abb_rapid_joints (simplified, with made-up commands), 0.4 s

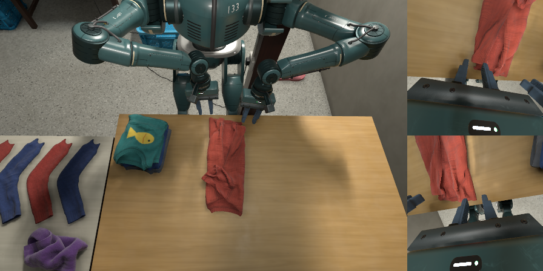R joints 110 22 -112 129 -102 63 -68, 341 -21 86, 25 15 -96, -2 -99 -16, 31. L joints 105 50 -110 133 -104 68 -98, 377 141 86, 26 -14 -95, -9 -99 12, 30. Torso joints 329. Base. Camera 817 -41 859, -43 2 -90, 0 100 2
T_ROB_R: MoveAbsJ [109.9,22.0,-111.8,129.0,-101.6,63.3,-68.2], v10, fine, tool0;
T_ROB_R: g_MoveTo 31.0;
T_ROB_L: MoveAbsJ [104.5,50.3,-110.1,133.3,-104.4,67.6,-98.4], v10, fine, tool0;
T_ROB_L: g_MoveTo 30.2;
Set_torso [328.7];
Set_base [0.0,0.0,0.0];

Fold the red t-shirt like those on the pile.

T_ROB_R: MoveAbsJ [107.9,19.6,-112.6,127.1,-103.6,62.5,-68.2], v50, fine, tool0;
T_ROB_L: MoveAbsJ [102.2,49.1,-110.7,131.9,-106.5,66.2,-96.3], v40, fine, tool0;
T_ROB_L: g_MoveTo 33.2;
Set_base [-0.1,-0.1,0.0];
